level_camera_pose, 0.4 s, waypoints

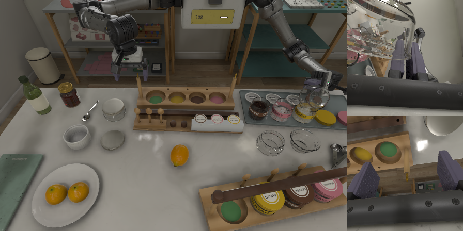R -158 453 616, 0 100 0, -100 0 1, 94. L 533 507 623, -83 -24 -50, 0 -90 43, 8. Base. Camera 646, 0 74 68, 100 1 0
R460613404500600500400500501094 L633627406417476450500410543008 B500500500

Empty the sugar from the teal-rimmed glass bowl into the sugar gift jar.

L633623403417481447500406533000
